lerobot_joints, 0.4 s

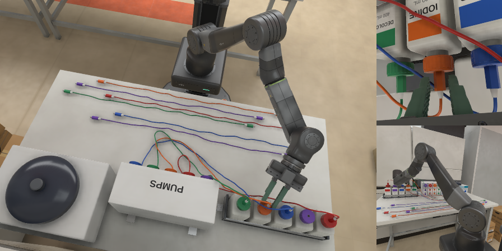R joints -40 52 64 -73 54 -77, 746 324 161, 82 -32 -47, 36 93 0, 24. Torso joints 347. Base. Camera 967 61 972, -46 -4 -89, -20 98 6
{"j1.pos": -39.8, "j2.pos": 51.7, "j3.pos": 64.1, "j4.pos": -73.1, "j5.pos": 53.7, "j6.pos": -77.4, "grip.pos": 22, "t1.pos": 347.1, "forward.pos": 0.0, "left.pos": 0.0, "turn_left.pos": 0.0}

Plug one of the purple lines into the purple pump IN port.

{"j1.pos": -44.8, "j2.pos": 47.6, "j3.pos": 63.7, "j4.pos": -60.8, "j5.pos": 65.4, "j6.pos": -79.9, "grip.pos": 22, "t1.pos": 347.2, "forward.pos": 0.2, "left.pos": 0.0, "turn_left.pos": 0.0}
